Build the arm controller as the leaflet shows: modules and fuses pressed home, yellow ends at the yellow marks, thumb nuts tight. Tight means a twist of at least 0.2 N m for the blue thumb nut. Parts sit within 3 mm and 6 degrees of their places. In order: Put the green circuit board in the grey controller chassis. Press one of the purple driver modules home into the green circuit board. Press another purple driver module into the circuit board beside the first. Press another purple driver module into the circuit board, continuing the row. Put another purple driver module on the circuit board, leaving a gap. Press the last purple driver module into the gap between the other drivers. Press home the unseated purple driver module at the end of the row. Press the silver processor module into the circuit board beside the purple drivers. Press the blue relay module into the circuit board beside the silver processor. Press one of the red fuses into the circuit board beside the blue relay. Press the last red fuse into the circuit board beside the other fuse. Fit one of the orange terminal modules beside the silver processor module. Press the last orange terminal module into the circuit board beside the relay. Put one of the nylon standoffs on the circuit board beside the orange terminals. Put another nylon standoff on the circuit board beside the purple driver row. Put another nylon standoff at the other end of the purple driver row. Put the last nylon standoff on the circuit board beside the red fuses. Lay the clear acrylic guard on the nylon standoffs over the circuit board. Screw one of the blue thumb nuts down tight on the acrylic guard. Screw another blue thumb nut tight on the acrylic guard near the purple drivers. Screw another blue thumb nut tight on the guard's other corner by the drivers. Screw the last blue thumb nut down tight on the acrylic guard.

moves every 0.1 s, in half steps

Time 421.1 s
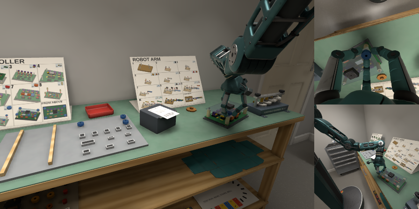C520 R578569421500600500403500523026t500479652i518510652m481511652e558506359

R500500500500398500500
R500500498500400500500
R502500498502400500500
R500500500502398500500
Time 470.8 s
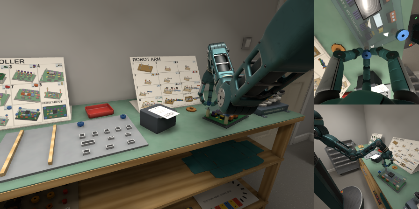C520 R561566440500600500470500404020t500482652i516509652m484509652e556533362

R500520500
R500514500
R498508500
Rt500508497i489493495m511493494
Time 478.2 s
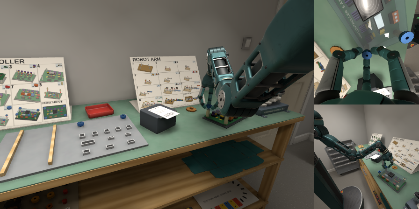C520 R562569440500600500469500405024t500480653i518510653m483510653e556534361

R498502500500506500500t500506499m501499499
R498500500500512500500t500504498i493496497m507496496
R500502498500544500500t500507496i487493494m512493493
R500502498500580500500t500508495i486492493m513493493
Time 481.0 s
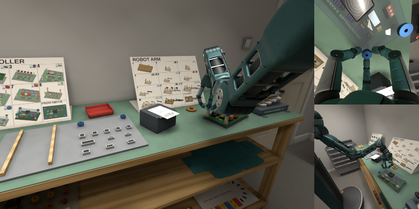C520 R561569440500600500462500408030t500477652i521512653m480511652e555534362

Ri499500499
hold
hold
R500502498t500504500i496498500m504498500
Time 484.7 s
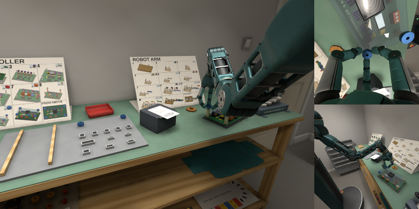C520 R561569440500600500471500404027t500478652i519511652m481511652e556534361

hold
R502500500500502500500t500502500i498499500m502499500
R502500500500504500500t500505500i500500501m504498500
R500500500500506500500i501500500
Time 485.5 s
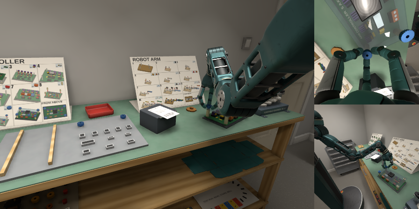C520 R562569440500600501464500407022t500482652i518510652m484509652e555534361

R500500498498580500500i491495496m509495496
R498500500500598500500
R498500500500602500500t500509496i490494495m510494495
R498498498500600498500t500510495i489493494m511493494
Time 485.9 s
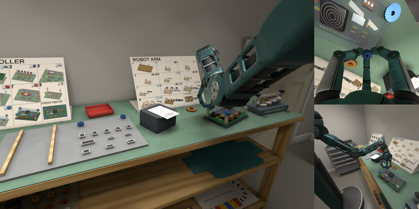C520 R562569440499600500419500441021t500482652i517510652m484509652e551528367

R498500498498600498500i488493494m512493494
R498500498498602500500m512492494
R498498498500596500500m511492494
R498498498500560498500
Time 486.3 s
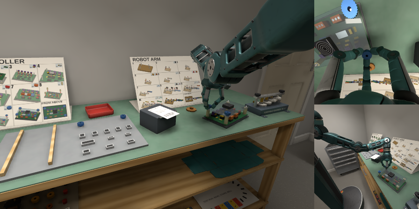C520 R562569440500600501402500521020t500482652i517510652m484509652e549513377

hold
R498498498t500509496i491494495m509493495
Rt500508497i492495496m508494496
Rt500506498i493496497m506495497
Rt500502499i498499499m502498499
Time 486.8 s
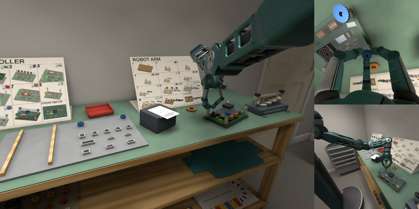C520 R562569440501600500404501529021t500482652i517510652m484509652e549510379

R498498500500496502500t500500499i501500500m500500499
R498498500500494502500t500499500i501501500m499500500
R498500500500488500500t500499500i502501500m499501500
R498500500500454500500t500499500
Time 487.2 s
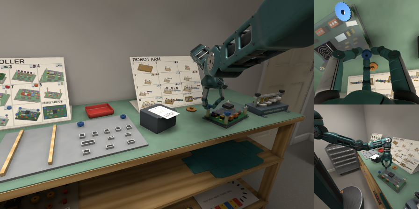C520 R562569440500600500402500520025t500479652i519511652m483510652e549511378

R498500500500418500500
R500500498500400500500t500500499i499500500
R500500498500398500500
R502500500500398500500t500501499
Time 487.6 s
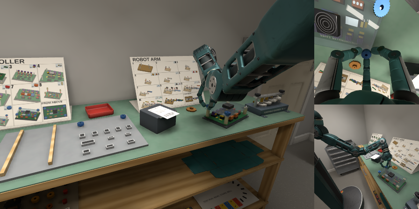C520 R561569440500600500414499450026t500478652i519511652m482510652e550526369

R502500500500398500500
R502500500502398500500
R500500500502406500500
R502500500502442500500
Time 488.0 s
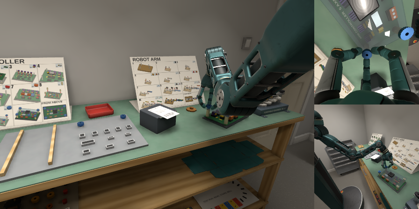C520 R561569440500600500467500406026t500479652i519511652m482510652e555534362

R502500500500478500500
R500502500
hold
Rt500501501i498499500m501499500
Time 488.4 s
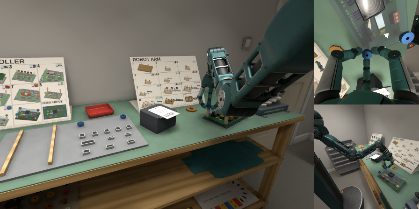C520 R561569440500600500471500404026t500479652i519511652m482510652e556534361

R500500500500502500500t500503501i500500501m503498500
R500500500500504500500t500503501i501500500
R500500500500506500500t500505500m499500500
R500502500500506500500t500502499i496498498m502499499
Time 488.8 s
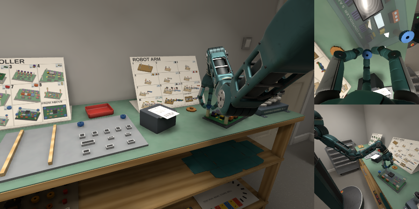C520 R561569440500600500468500405024t500482653i519511653m483510652e555534361

R500502500500504500500t500505498i491495497m507496497
R500500498500510500500t500507496i488493495m511494495
R500500498500546500500i490494496
R500500498500582500500
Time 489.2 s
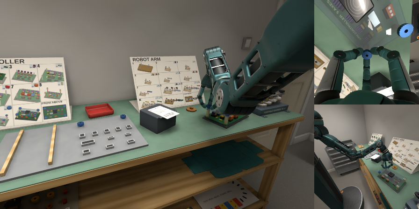C520 R562569440500600500454500411021t500482652i517510652m484509652e554533362

R500500498500598500500
R500500498500600500500t500509496i489494495m511494494
R498500498498602500500i488493494m512493494
R498500498498602500500t500510495i487493493m513492493
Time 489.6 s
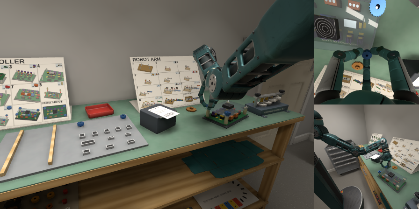C520 R562569440499600500403499475021t500482652i517510652m484509652e550525369

R498500498498600498500
R498498498498594498500i487493494m512492493
R498498498500560498500i488493494m512492493
R498498498500522500500
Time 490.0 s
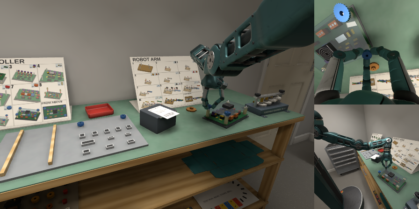C520 R562569440501600500404501528020t500482652i517510652m485509652e549510379

Rt500508497i490494495m510493495
Rt500507497i491495496m509494496
R498498498t500506498i493496497m507495497
R498498498500496500500t500502499i497499499m503498499
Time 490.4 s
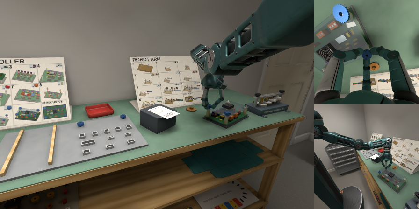C520 R562569440500600500405500530021t500482652i517510652m484509652e549509379

R498500498500494500500t500500499i501500500m500500499
Rt500499500i501501500m499500500
R498500500500488500500t500499500i502501500m499501500
R498500500500454502500t500499500m499501500
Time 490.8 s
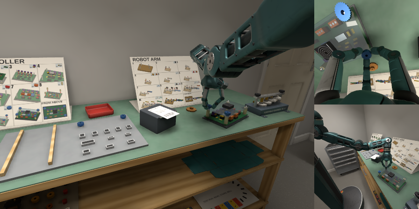C520 R562569440500600500402500520025t500479652i519511652m483510652e549511378

R498500500500418502500
R500500500500400500500t500500499
R500500500500398498500
R500500500502398500500
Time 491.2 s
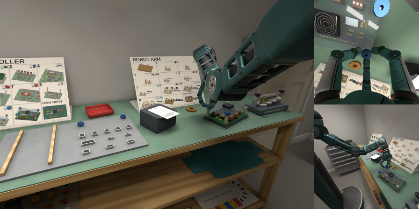C520 R561569440500600499414500450027t500478652i519511652m482511652e550526369

R500500500502398500500
R502500500500398500500
R502500500500404500500
R502500500502440500500
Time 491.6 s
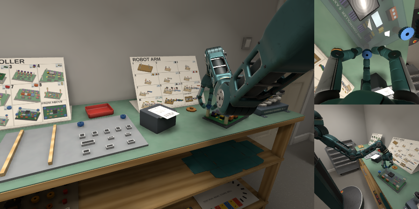C520 R561569440500600500467500405027t500479652i520511652m482511652e555534362

hold
hold
R500500500
Rt500501501i498499500m502499500
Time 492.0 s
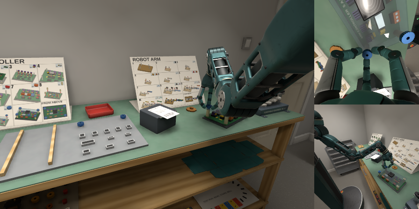C520 R561569440500600500471501404027t500479652i520511652m482511652e556534361

Rt500503501i496498500m504498500
R500500500500504500500t500503501
Rt500505500i500500499m501499500
R500500500500504500500t500502499i497498499m502499499
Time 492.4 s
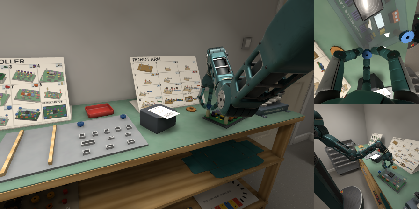C520 R561569440500600501469501405023t500481653i519511653m483510653e555534361

R500502500498506500500t500505497i491495496m508496496
R500502500498512500500t500509495i486492493m513493493
R500500498500544500500t500510495i485491492m514492492
R500500498500580500500i486492493m514492493
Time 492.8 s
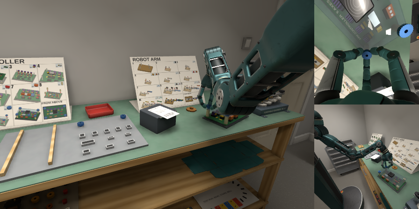C520 R562569440500600500454500411021t500482652i517510652m484509652e554533362

R498500500500598500500
R498500500500602500500
R498498498500602498500
R498498498500602498500
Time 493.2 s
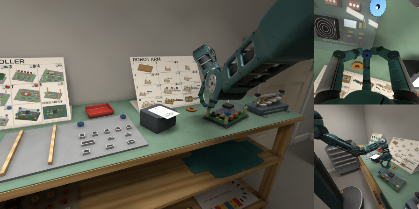C520 R562569440500600501403500475020t500482652i517510652m485509652e550525369

R498500498498602500500
R498498498498594500500
R498498498498560500500
hold
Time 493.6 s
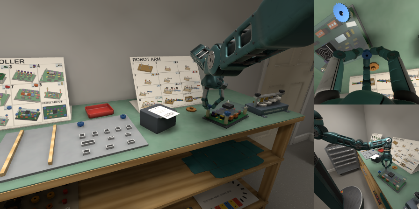C520 R562569440500600500404500529020t500482652i517510652m485509652e549510379

R498498498
R498498498500500500500
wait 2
R498498498500496500500t500508497i490494496m510494495
R498498498500494500500t500503499i497498499m503498499
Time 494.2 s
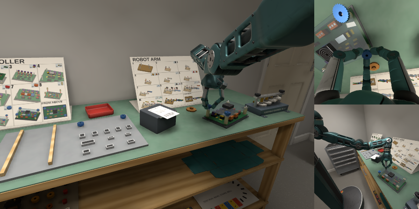C520 R562569440500600500404500529020t500482652i517510652m485509652e549510379

R498500498500494500500t500499500i501500500m499500500
R498500498500488500500t500499500
R498500500500454500500t500498500i502501500m499501500
R498500500500418500500i502501500m499501500
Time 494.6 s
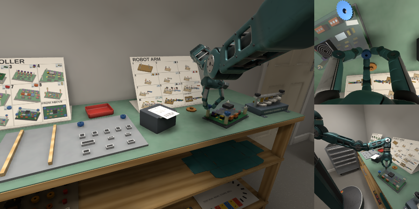C520 R561569440500600500401500513024t500479653i518510652m483510652e549514376

R500500500500400500500
R500500500500398500500t500500499
R502500500500398500500
R502500498500398500500
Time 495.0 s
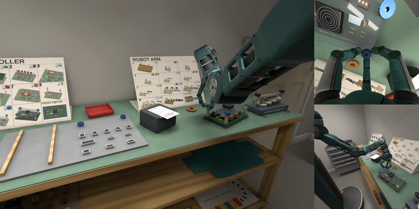C520 R561569440500600500419500441027t500478652i519511652m482510653e551529366

R502500498500398500500
R500500500502406500500m499501500
R500500502502440500500
Rt500499501
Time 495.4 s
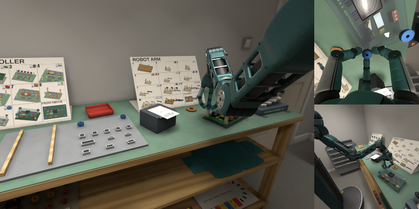C520 R561569440500600500470501405028t500478652i520511652m481511653e555534361

hold
hold
Rt500505500i496498500m505497500
R502500498500504500500
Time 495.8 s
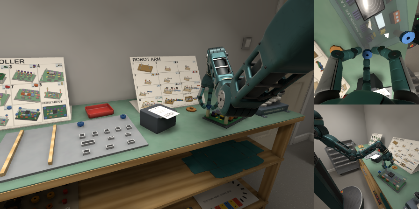C520 R561569440500600500471500404027t500478653i519511652m481511653e556534361

R502500498500506500500t500505500i499500500
R500500500500506500500t500501499i499499499m502499499
Rt500505498i493496497m507496496
R500502500500510500500t500509496i488493495m512493494
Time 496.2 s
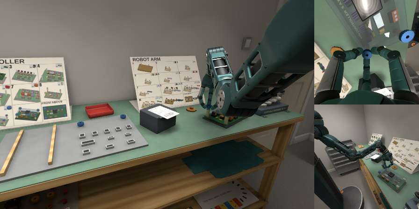C520 R561569440500600500467500406023t500481652i518511652m484509653e555534361

R500500500498546500500t500508496i489494495m511494494
R500500500498582500500t500507497
R500500500500598500500t500508496i490494495m511494494
R500500498500602500500t500509496i488493494m512493494
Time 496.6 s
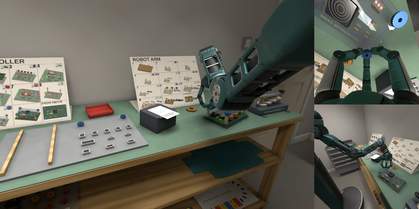C520 R562569440499600500425499434021t500482652i517510652m485509652e552530365

R498500498500602500500t500510496i487493494m514492493
R498500498500600498500t500511495
R498500498500600498500
R498498498500594500500
